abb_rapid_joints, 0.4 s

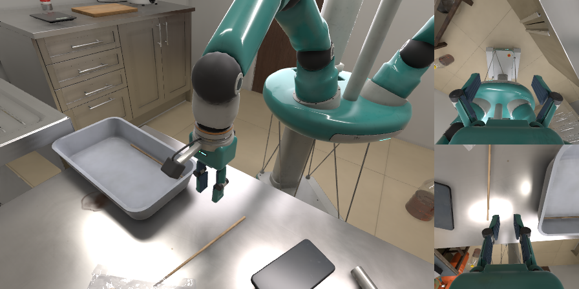R joints 42 36 69 -17 63 13, 438 -590 94, -1 0 -100, -75 -66 0, 28. L joints -40 34 81 -16 78 45, 438 -37 279, 0 0 -100, 0 -100 0, 96. Torso joints 527. Camera 769 -666 465, -77 19 -61, 20 98 6
T_ROB_R: MoveAbsJ [42.1,36.0,68.9,-16.8,62.8,12.8], vmax, fine, tool0;
T_ROB_R: g_MoveTo 28.0;
T_ROB_L: MoveAbsJ [-39.6,33.7,81.3,-15.7,78.4,44.5], vmax, fine, tool0;
T_ROB_L: g_MoveTo 96.0;
Set_torso [527.4];

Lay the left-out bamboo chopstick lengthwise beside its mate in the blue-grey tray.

T_ROB_R: MoveAbsJ [39.8,49.5,50.2,-16.4,67.9,24.4], vmax, fine, tool0;
T_ROB_L: MoveAbsJ [-39.6,33.7,81.3,-15.6,78.5,44.5], vmax, fine, tool0;
